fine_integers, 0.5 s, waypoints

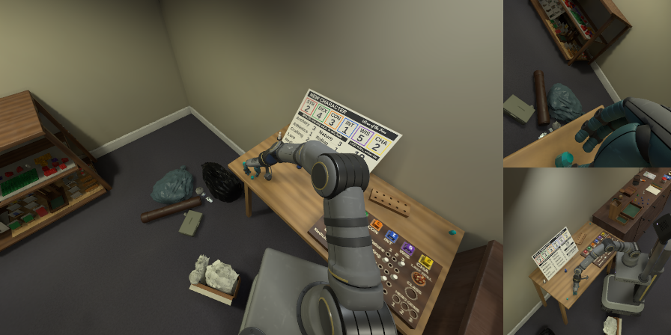R 481 330 788, 0 -1 -100, 17 99 -1, 23, tips 12 21 105, 20 57 105, 6 57 106. Base. Camera 11 182 1483, 58 19 -80, 31 -95 0
48095,33044,78789,-2688,-31272,84,2346,1209,2111,10502,2016,5744,10495,554,5690,10561,0,0,0

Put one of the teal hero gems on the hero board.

48127,33001,76798,-2684,-31283,84,2349,1225,2056,10498,2015,5750,10493,552,5697,10559,1,1,2
